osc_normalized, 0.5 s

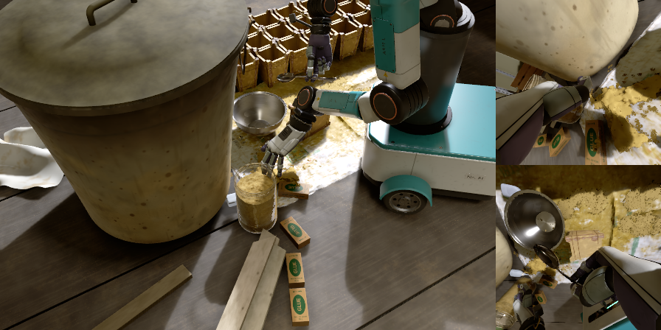R 318 -106 226, 3 95 -30, -10 -30 -95, 0, tips 15 42 121, 24 54 121, 6 56 122, -8 29 64, -17 31 56. L 358 161 96, -11 15 -98, -81 -59 0, 11, tips 65 -81 73, 21 -102 120, 4 -112 121, -12 -105 120, -33 -79 107. Camera 183 1193 1204, 18 -67 -72, -98 -22 -4

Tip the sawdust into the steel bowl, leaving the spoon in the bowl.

[-0.007, -0.004, 0.000, 0.000, 0.000, 0.000, 1.00, 0.000, 0.000, 0.000, 0.000, 0.000, 0.000, 0.000, 0.000, 0.000, 0.000, 0.000, 0.000, 0.000, 0.000, 0.000, 0.196, 0.055, -0.193, -0.150, -0.110, -0.461, 0.77, 0.000, 0.000, 0.000, 0.000, 0.000, 0.000, 0.000, 0.000, 0.000, 0.000, 0.000, 0.000, 0.000, 0.008, 0.001]
